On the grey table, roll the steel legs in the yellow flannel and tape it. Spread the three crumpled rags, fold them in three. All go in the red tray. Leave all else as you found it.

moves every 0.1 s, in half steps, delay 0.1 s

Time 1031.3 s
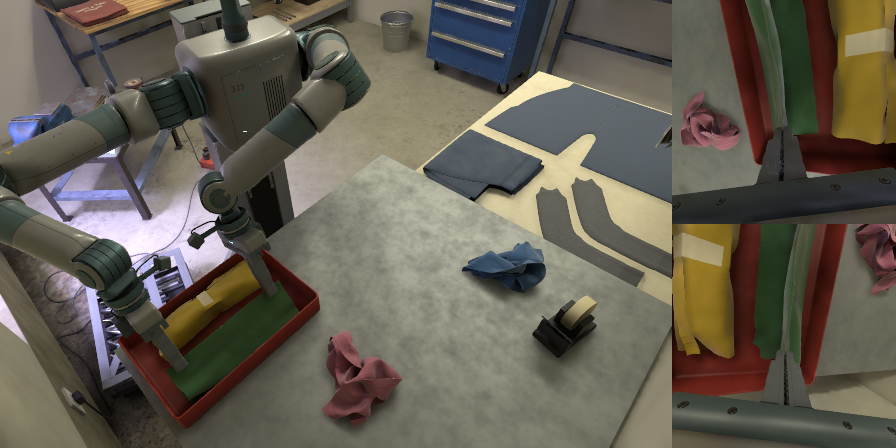C547 R408708345528592474566462436002e316635405 L449708388527592473434538564002e493615455

R484528520495500496500 L481528521495500496500e492538488
R486528517 L485528516495500496500e492534491
R489524514497500497500 L489524514e495536491
R492522514497500497500 L493522512497500497500e499538492
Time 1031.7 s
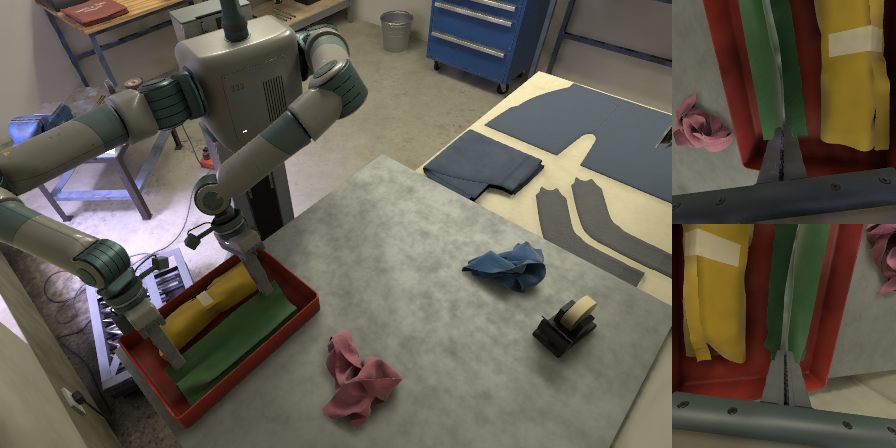C547 R405713348530591471565459437002e311639409 L446713391530591471435542563002e492621454

R492520509 L494520511e499538492
R497518507 L497518507e498530493
R499514504498500499500 L498516506498500499500e492524494
R500510503 L499512504e497524495
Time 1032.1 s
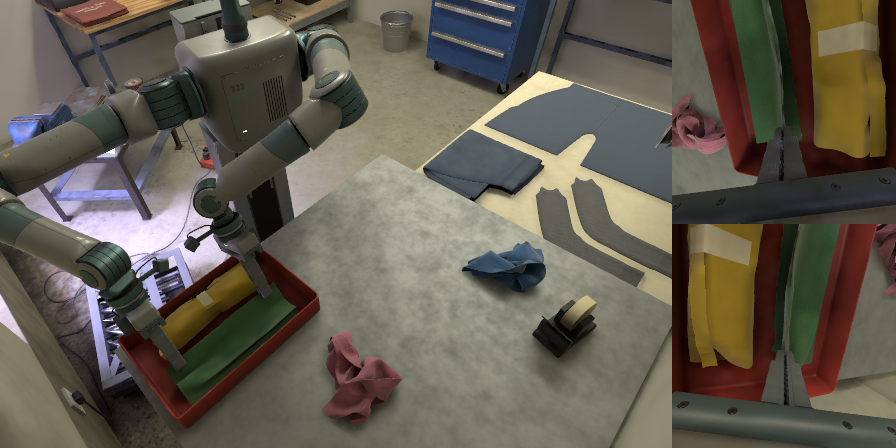C547 R403716349530590470565457437002e310640410 L445716392531590470435543563002e493625453

R500508503 L500508503498500499500e498522496
R500504503498500499500 Le498518496
hold
hold
